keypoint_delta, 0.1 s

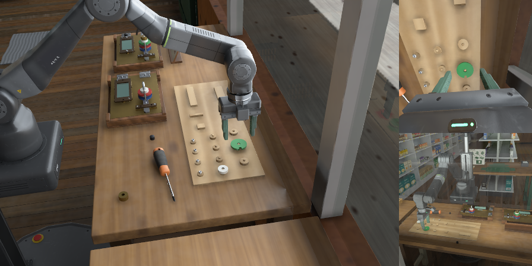R 81 765 983, 0 100 0, 99 0 17, 68. Base. Camera 815, -3 61 79, 100 4 0

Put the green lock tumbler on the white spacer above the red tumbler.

R499508498506499501495500498
